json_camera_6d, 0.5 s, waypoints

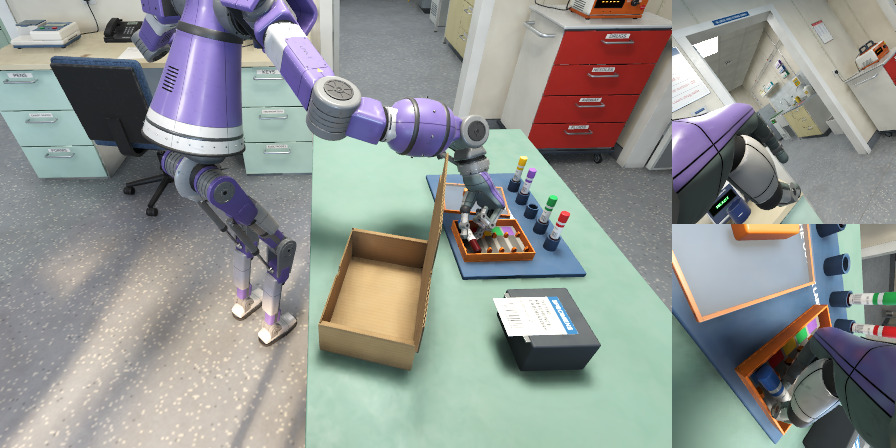R 297 25 874, -34 94 -2, 89 33 32, 6, tips 12 31 125, 16 59 125, 7 44 65, -10 42 58. L -264 -797 1519, 32 31 90, -45 88 -15, 16, tips 15 -25 124, 15 -68 126, 6 -43 75, -10 -40 66. Base. Camera 626, 0 -76 -65
{"right": {"position": [0.297, 0.025, 0.874], "rotation": [-0.308, -0.088, 0.947, 0.889, 0.326, 0.320], "gripper": 0.006, "thumb": [0.012, 0.031, 0.125], "index": [0.016, 0.059, 0.125], "middle": [0.007, 0.044, 0.065], "ring": [-0.010, 0.042, 0.058]}, "left": {"position": [-0.264, -0.797, 1.519], "rotation": [0.837, 0.353, -0.418, -0.445, 0.883, -0.147], "gripper": 0.016, "thumb": [0.015, -0.025, 0.124], "index": [0.015, -0.068, 0.126], "middle": [0.006, -0.043, 0.075], "ring": [-0.010, -0.040, 0.066]}, "base": [0.000, 0.000, 0.000]}

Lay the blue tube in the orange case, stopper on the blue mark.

{"right": {"position": [0.296, 0.028, 0.875], "rotation": [-0.307, -0.091, 0.947, 0.890, 0.325, 0.320], "gripper": 0.010, "thumb": [0.015, 0.029, 0.125], "index": [0.015, 0.065, 0.125], "middle": [0.007, 0.044, 0.064], "ring": [-0.010, 0.042, 0.058]}, "left": {"position": [-0.263, -0.797, 1.519], "rotation": [0.837, 0.353, -0.417, -0.446, 0.883, -0.147], "gripper": 0.016, "thumb": [0.015, -0.025, 0.124], "index": [0.015, -0.068, 0.126], "middle": [0.006, -0.043, 0.075], "ring": [-0.010, -0.040, 0.066]}, "base": [0.000, 0.000, 0.000]}
